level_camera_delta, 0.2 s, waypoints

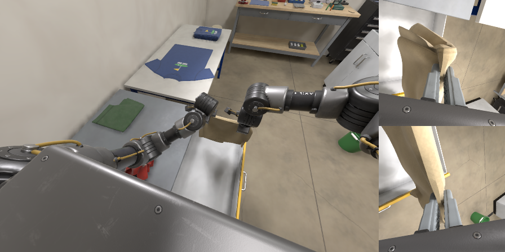R 271 555 407, 25 86 44, 30 -50 81, 8. L 98 555 470, 16 86 48, 31 -50 81, 8. Base. Head 20 54. Camera 1585, 0 81 58, 100 0 0

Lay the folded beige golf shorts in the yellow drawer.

R500521499500500500496 L499520499500500500496 B500500500 E499500
